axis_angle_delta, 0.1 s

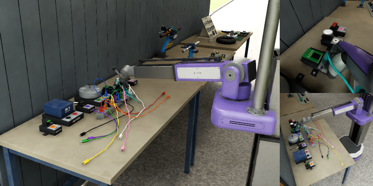R 858 -385 39, 58 10 -81, -7 -98 -17, 0, tips 21 36 105, 19 58 102, 7 32 70, -8 29 63, -17 31 56. Base. Camera 88 1493 805, 28 -89 -37, -95 -30 1

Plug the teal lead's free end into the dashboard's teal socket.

position: 0.1 0.1 -0.2; rotation: 0.86 0.49 -0.14 0.6; thumb: 0.2 2.9 -2.3; index: 0.6 -2.4 -1.9; middle: 0.0 0.0 0.0; ring: -0.1 0.0 -0.1; little: 0.0 0.0 0.0
base: 0.0 0.0 0.0
